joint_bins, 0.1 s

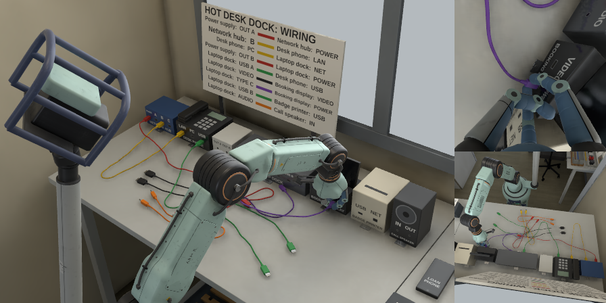R joints 12 23 75 15 54 -18, 632 -80 44, 28 12 -95, 96 -2 28, 18, tips 0 29 102, 12 0 147, -11 0 147. Torso joints 41. Base. Camera -501 -759 1179, 59 56 -58, 65 -76 -7

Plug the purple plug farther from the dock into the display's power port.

127 127 129 126 126 133 30 128 128 128 128 128 128 128 128 128 128 128 128 128
